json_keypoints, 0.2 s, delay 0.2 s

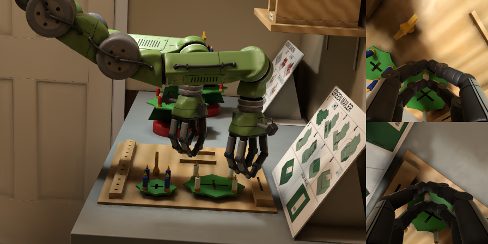R 566 -340 93, 1 -1 -100, -96 -27 -1, 0, tips 18 -7 146, 18 6 146, -18 7 146, -18 -6 146. L 488 -156 91, 0 0 -100, 90 43 0, 0, tips 18 8 146, 18 -5 146, -18 -6 146, -18 7 146. Base. Camera -87 -1564 578, 36 90 -26, 93 -35 6
{"right": {"points": [565.4, -338.9, 213.4, 576.0, -337.1, 93.5, 556.7, -342.4, 93.3], "thumb": [18.4, -7.2, 145.9], "index": [18.4, 5.7, 146.0], "middle": [-18.4, 6.5, 146.0], "ring": [-18.4, -6.4, 145.8]}, "left": {"points": [487.8, -156.5, 210.9, 496.7, -152.1, 90.9, 478.7, -160.8, 90.9], "thumb": [18.4, 7.8, 145.7], "index": [18.4, -5.3, 145.7], "middle": [-18.4, -6.2, 146.0], "ring": [-18.4, 6.6, 145.8]}, "base": [0.0, 0.0, 0.000]}

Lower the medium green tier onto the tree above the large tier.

{"right": {"points": [567.1, -339.9, 196.3, 576.2, -338.5, 76.3, 556.9, -343.9, 76.4], "thumb": [18.4, -4.5, 144.2], "index": [18.4, 2.5, 145.2], "middle": [-18.4, 3.5, 144.1], "ring": [-18.4, -3.0, 144.3]}, "left": {"points": [487.8, -158.9, 194.2, 496.7, -154.5, 74.2, 478.7, -163.2, 74.2], "thumb": [18.4, 5.5, 144.3], "index": [18.4, -2.6, 144.5], "middle": [-18.4, -2.2, 144.4], "ring": [-18.4, 3.5, 144.8]}, "base": [0.1, 0.1, 0.000]}
